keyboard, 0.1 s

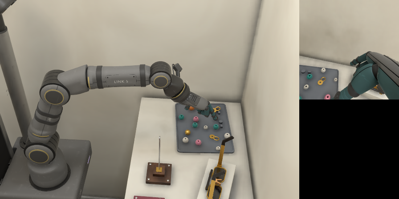R 165 835 920, 19 92 34, 87 0 -49, 61, tips 13 -11 103, 13 89 104, 5 37 63. Base. Camera 1824, 0 65 76, 100 0 0

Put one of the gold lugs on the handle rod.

> d3 f5 w1 x2 thumb 0 2 1 index -1 -2 1
